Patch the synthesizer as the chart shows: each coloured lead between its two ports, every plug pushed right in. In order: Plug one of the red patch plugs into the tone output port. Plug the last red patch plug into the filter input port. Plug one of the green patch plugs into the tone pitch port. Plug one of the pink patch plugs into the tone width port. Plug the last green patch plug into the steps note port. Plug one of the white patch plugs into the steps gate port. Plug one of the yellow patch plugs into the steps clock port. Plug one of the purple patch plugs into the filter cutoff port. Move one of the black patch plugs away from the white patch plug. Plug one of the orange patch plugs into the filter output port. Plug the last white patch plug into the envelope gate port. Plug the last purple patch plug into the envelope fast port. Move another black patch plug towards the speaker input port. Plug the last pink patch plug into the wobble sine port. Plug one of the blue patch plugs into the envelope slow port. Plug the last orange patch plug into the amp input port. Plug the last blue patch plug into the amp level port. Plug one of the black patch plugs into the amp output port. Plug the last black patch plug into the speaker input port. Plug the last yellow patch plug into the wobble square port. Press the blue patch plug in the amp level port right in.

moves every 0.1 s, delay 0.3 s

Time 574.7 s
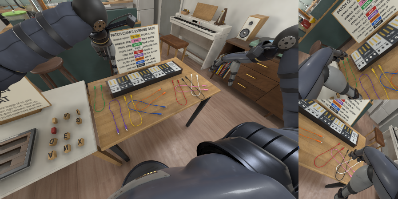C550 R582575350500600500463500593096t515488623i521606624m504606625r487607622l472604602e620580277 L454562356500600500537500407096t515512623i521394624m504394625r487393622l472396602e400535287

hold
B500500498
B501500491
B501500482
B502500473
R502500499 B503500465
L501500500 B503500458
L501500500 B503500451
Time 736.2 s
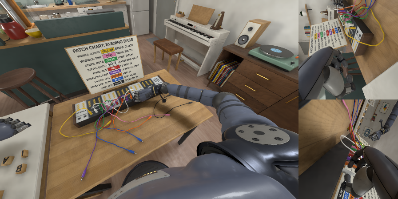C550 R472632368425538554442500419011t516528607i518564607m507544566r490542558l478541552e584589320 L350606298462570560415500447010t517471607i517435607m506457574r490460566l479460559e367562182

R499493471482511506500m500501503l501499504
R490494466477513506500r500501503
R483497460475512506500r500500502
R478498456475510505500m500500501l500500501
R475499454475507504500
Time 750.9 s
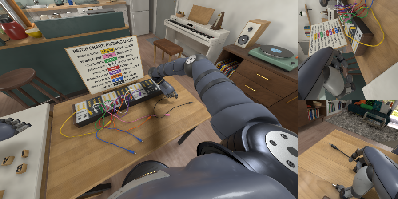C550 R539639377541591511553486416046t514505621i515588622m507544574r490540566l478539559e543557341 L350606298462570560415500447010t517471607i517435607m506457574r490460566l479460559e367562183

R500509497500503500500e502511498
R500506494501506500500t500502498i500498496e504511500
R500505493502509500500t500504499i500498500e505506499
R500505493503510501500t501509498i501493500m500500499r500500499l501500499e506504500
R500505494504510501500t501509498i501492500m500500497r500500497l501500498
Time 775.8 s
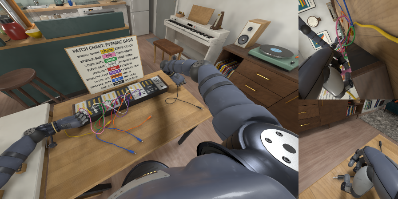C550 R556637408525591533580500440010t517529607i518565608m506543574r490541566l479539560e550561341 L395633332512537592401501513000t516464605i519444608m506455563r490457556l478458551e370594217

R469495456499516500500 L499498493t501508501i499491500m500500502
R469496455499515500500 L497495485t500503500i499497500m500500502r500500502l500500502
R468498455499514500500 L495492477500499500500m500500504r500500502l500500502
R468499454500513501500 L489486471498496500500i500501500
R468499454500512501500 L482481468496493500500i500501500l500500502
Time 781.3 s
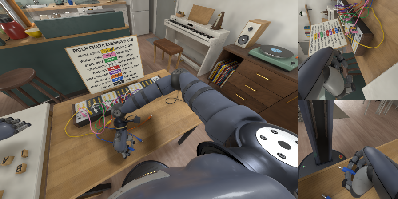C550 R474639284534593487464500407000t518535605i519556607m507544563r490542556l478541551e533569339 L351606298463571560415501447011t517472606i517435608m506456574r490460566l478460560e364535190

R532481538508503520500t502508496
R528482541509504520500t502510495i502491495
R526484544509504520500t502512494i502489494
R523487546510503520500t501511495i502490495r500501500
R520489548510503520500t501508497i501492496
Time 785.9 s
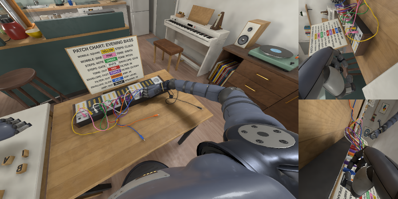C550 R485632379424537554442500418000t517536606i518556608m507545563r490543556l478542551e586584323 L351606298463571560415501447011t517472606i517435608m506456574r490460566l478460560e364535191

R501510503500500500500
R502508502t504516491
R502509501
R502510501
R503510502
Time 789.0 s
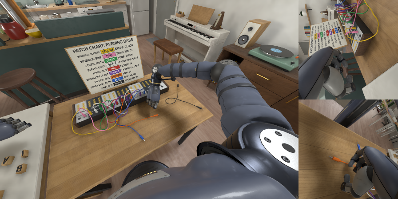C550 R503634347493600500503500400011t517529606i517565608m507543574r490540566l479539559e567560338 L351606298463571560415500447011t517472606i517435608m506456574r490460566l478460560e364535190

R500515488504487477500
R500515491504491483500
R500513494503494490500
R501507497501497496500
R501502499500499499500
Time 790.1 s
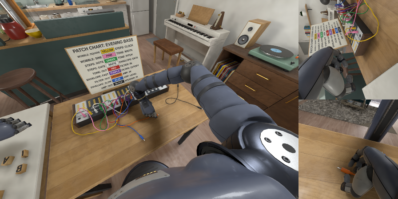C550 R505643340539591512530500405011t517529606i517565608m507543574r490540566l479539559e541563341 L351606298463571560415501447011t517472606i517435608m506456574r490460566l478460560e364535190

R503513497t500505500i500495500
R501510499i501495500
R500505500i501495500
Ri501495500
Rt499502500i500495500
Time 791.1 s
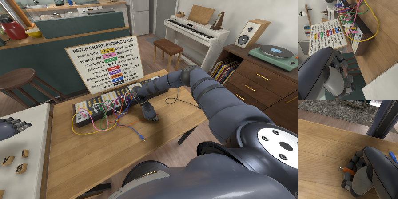C550 R507651337539591512530500404002t518534606i519557607m507543574r490540566l479539559e542567340 L351606298463571560415501447011t517472606i517435608m506456574r490460566l478460560e364535190

R500486501t502515493i503485492m500500497r500500497
R500480500t501510496i502489495m500500497r500500497l500500498
R500480500t500507497i501493496m500500497r500500497l500500498
R500484500m500500497l500501498
R500492500t501507496m500500497r500501497l500501498
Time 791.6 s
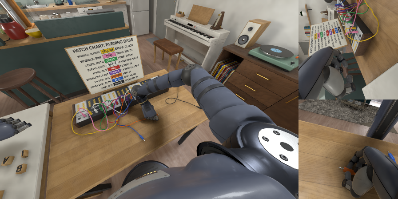C550 R507647337539591512530500404000t518535606i519556608m507544569r490540561l479539555e543564340 L351606298463571560415501447011t517472606i517435608m506456574r490460566l478460560e364535190

Rm500500497
hold
Rm500501498r499501499l500501499
R501499500
R503493502499502504500
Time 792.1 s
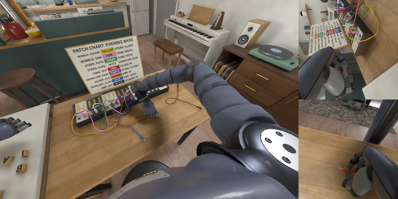C550 R507642337539591512530500404000t518535606i519556607m507544564r490541557l479540552e544562341 L351606298463571560415501447011t517472606i517435608m506456574r490460566l478460560e364535190

R506487506498505509500r500502499
R508481510496509516500t501508496i501492496l500501500
R510477514495512521500i501493496
R509477517496514524500t502509495i502491495
R507480520497515525500t501508496i501492496
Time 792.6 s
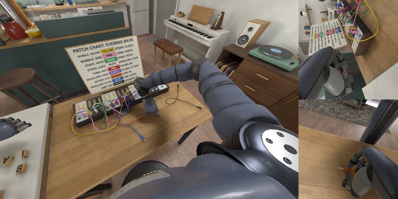C550 R509637340527596506522500403000t518535606i519556607m507545562r490543556l478541551e555559341 L351606298463571560415501447011t517472606i517435608m506456574r490460566l478460560e364535190

R505483522498515526500
R503486524500514526500i501493496e538498485
R501488525502514525500t502509495i502491495e531501486
R499490526503515525500t502508496i502492496
R497494526504515526500t502509495i502491495
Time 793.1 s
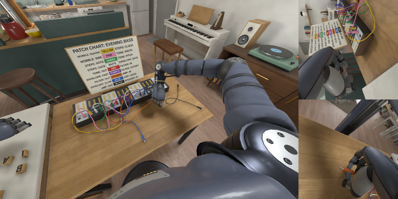C550 R510626351479598501495500400000t518535606i519556608m507545562r490543556l478542551e580556334 L351606298463571560415501447011t517472606i517435608m506456574r490460566l478460560e364535190

R494496526506514526500t501511495i501490494
R492499526507514525500t501513493i501488492
R490501525508515524500t502515492i503487492
R487504524510515524500t502516491i503485490
R485507523512514523500t502517490i502484489
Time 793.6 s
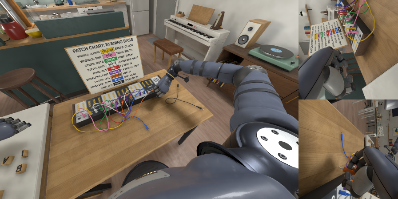C550 R506622366439577521467500406000t518535606i519556607m507545562r490543556l478542551e592562326 L351606298463571560415501447011t517472606i517435608m506456574r490460566l478460560e364535190

R481511521511513520500t503517490
R478513518510511516500
R479513513507507510500
R483511509503503505500
R490506504t502515491i502486491
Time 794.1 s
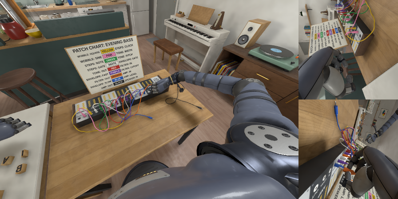C550 R497625380425543550444500417000t518535606i519555607m507545562r490543556l478542551e593574322 L351606298463571560415501447011t517472606i517435608m506456574r490460566l478460560e364535190

Rt502511494i502490494m500501499l500500499
Rt501507497i500493497
Ri499493496
Rt502507496m500500501
hold
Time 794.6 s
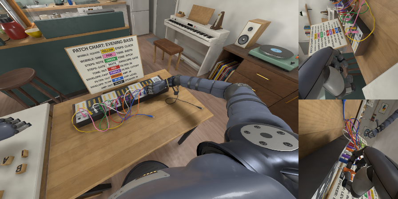C550 R493627382424538553442500418000t518535606i522556608m507545562r490543556l478542550e590578323 L351606298463571560415501447011t517472606i517435608m506456574r490460566l478460560e364535190

hold
hold
hold
hold
hold
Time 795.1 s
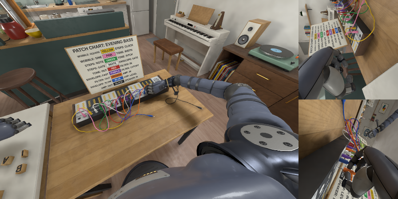C550 R493627382424538553442500418001t519535606i519556608m507546563r490543556l478542550e590578323 L351606298463571560415501447011t517472606i517435608m506456574r490460566l478460560e364535190

hold
hold
hold
hold
hold
hold
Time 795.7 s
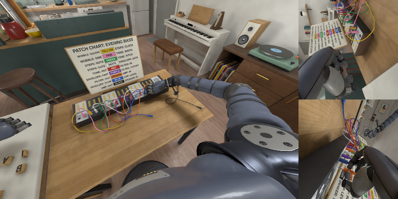C550 R492627382424538553442500418001t519535606i519556608m507546563r490543556l478542550e590578323 L351606298463571560415501447011t517472606i517435608m506456574r490460566l478460560e364535190

hold
hold
hold
hold
hold
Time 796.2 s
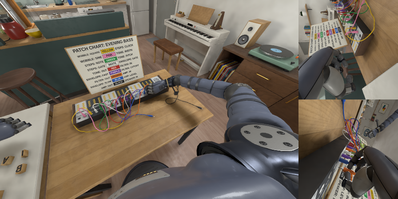C550 R492627382424538553442500418001t519535606i519556608m507546563r490543556l478542550e590578323 L351606298463571560415501447011t517472606i517435608m506456574r490460566l478460560e364535190

hold
hold
hold
hold
hold
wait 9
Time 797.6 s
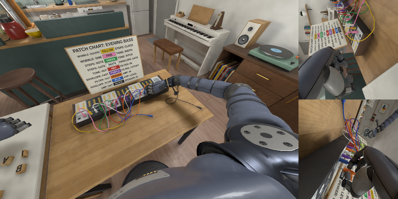C550 R492627382424538553442500418001t519535606i519556608m507546563r490543556l478542550e590578323 L351606298463571560415501447011t517472606i517435608m506456574r490460566l478460560e364535190

hold
hold
hold
hold
hold
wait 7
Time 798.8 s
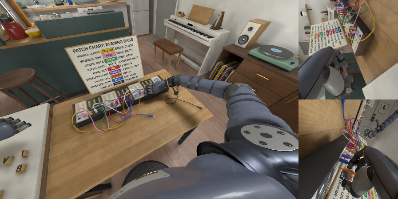C550 R492627382424538553442500418001t519535606i519556608m507546563r490543556l478542550e590578323 L351606298463571560415501447011t517472606i517435608m506456574r490460566l478460560e364535190

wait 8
R499500501501500501500
R497500501
R497502501
R498503500
R500504500
R500504500t500507497l501500501
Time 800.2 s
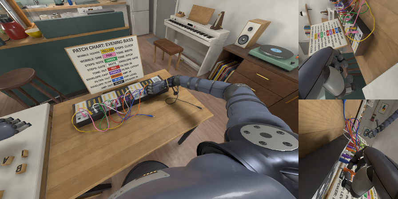C550 R492628383424537554442500418001t519535606i519556608m507546563r490543556l478542550e589579323 L351606298463571560415501447011t517472606i517435608m506456574r490460566l478460560e364535190

R500505500
R500505499
hold
Rt501509496i502491495
Rt502511494i502489493
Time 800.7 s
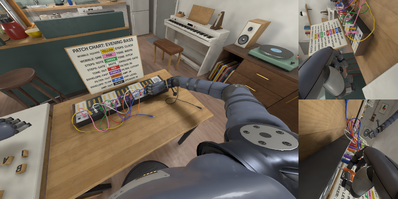C550 R491630383424537554442500418001t518535606i519556608m507546563r490543556l478542551e588580323 L351606298463571560415501447011t517472606i517435608m506456574r490460566l478460560e364535190

Rt502513493i502488492
R501503501t502514492i501486490
Rt503516491i500484489
Rt504517490i502484489
hold
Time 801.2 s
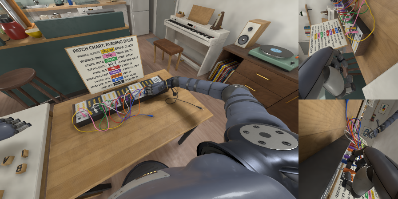C550 R491630383424537554442500418001t517535606i521556608m507546563r490543556l478542551e588580323 L351606298463571560415501447011t517472606i517435608m506456574r490460566l478460560e364535190

hold
hold
hold
hold
hold
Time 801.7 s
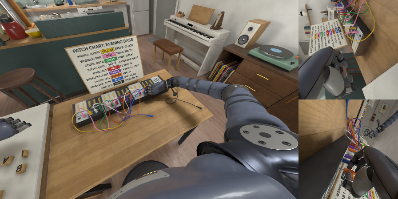C550 R491630383424537554442500418000t517535606i519556607m507546563r490543556l478542551e588580323 L351606298463571560415501447011t517472606i517435608m506456574r490460566l478460560e364535190

R500498499
R500495499
R500494500t503515492i503486491
R500495500t502511495i502490494m500500499r500500499l500500499
Rt501507497i501494496
hold
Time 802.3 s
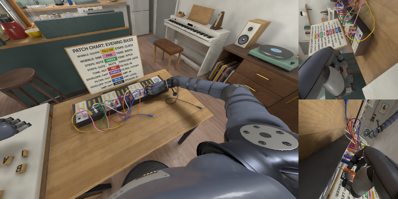C550 R491629383424537554442500418000t518535606i519555607m507546563r490543556l478542551e589579323 L351606298463571560415501447011t517472606i517435608m506456574r490460566l478460560e364535190

hold
R501501500m500500501l500500501
R501503500499500500500
R501504500
R500504500
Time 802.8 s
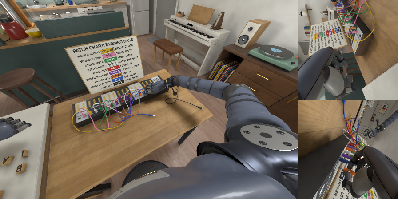C550 R491628383424537554442500418001t518535606i519556607m507545562r490543555l478542550e589579323 L351606298463571560415501447011t517472606i517435608m506456574r490460566l478460560e364535190

R500504500
R500505500
hold
hold
hold
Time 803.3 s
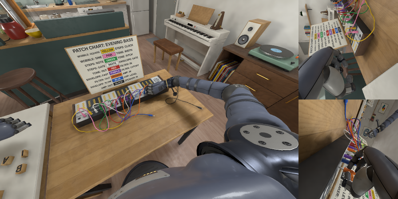C550 R492630383424537553442500418001t518535606i519556607m507546563r490543555l478542551e588580323 L351606298463571560415501447011t517472606i517435608m506456574r490460566l478460560e364535190

R501503500
R503505500
R503508500t502508496i501492496r500500501
R502510501t503510495i502490495
R502510502t503512494i502489493
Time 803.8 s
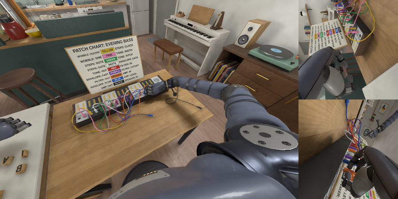C550 R492631383424537553442499418001t518535606i519556607m507546563r490543555l478542551e588580323 L351606298463571560415501447011t517472606i517435608m506456574r490460566l478460560e364535190

R504510503500500499500t503513493i503487492l501500500
R504511503t503514493i501484490
R504511504t504515492i500482487
Ri503482488
R502510502
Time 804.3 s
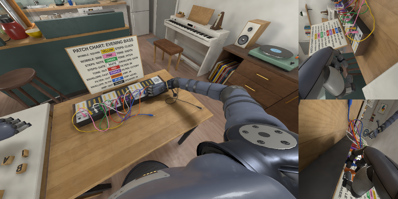C550 R493633384424537553443500418000t517536604i521557608m507546563r490543556l478542551e587582324 L351606298463571560415501447011t517472606i517435608m506456574r490460566l478460560e364535191

R501510501t505515493i504483489
R502510500
R503511501
hold
hold
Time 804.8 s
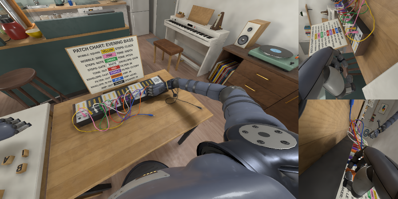C550 R493634384424537553442500418000t516536605i519557607m507546563r490543556l478542551e587582324 L351606298463570560415501447011t517472606i517435608m506456574r490460566l478460560e364535191

R501504501t504511495i503486492
R500500500t501504499i501495498
R500500500t500499500i500501500
R500500500t500498500i500502500
R502499498t500497501i500503500
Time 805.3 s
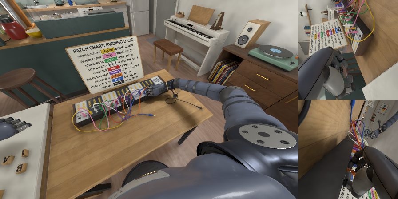C550 R493634383424538553442500418000t517536605i519557608m507546563r490543556l478542551e587582323 L351606298463571560415501447011t517472606i517435608m506456574r490460566l478460560e364535191

R506498495t500496501i500504499
R514496490499500499500t500494500i499506499m500499505r500498503l501498502
R520493485498499497500t500496500m500498507r500499503l500499503
R519490482495497492500t501498500m500498507r500498507l501498505
R515489481490494485500i500501501m500500506r500500504l500499503e510471504
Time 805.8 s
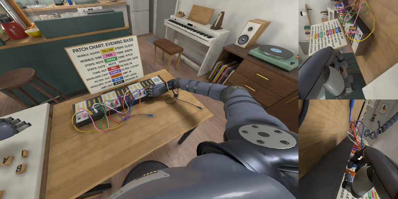C550 R495634381424538553442500418007t517532606i518561608m507545563r490543556l478542551e591580321 L351606298463571560415501447011t517472606i517435608m506456574r490460566l478460560e364535190

R508492480487492479500m500500504r500500504l501498503e500469511
R502495480486492476500m500500503r500500502l500499503
R497498478485492474500r500500502
R495499476486491473500r500500502
R493501475487491472500l500500501
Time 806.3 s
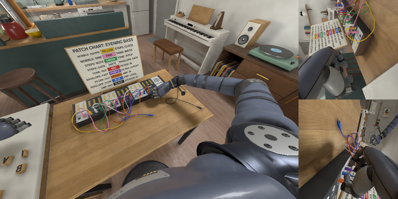C550 R503630370433564538450500413011t517529606i518566608m507544573r490541563l479539557e594567323 L351606298463571560415500447011t517472606i517435608m506456574r490460566l478460560e364535190

R491503475488492472500r500499501
R490505475489492472500r500499501
R490507476490491471500
R490509477491491471500
R489511479492492472500
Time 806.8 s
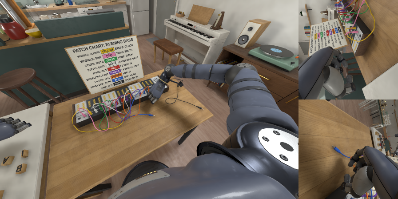C550 R501632356472595511465500406011t517529606i518566608m507543574r490541566l478539559e578559335 L351606298463571560415500447011t517472606i517435608m506456574r490460566l478460560e364535190

R490514482493492472500
R492516485495492474500
R494516489497494481500
R497513493498497488500
R499508497499498494500
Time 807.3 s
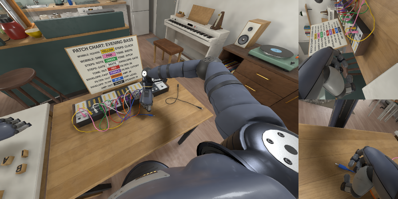C550 R497638344525597495480500402011t517529606i518566608m507543574r490540566l478539559e547560341 L351606298463571560415500447011t517472606i517435608m506456574r490460566l478460560e364535190

hold
hold
hold
R502505495500501500500
R503511491500502500500
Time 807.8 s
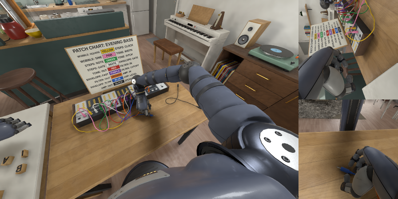C550 R497643341541591494485500401011t517529606i518566608m507543574r490540566l478539559e539564340 L351606298463571560415500447011t517472606i517435608m506456574r490460566l478460560e364535190

R503515491500502501500
R502516493t500504501i500495500
R501514496e497504499
R500510499t500504500i501495499
Ri501494500
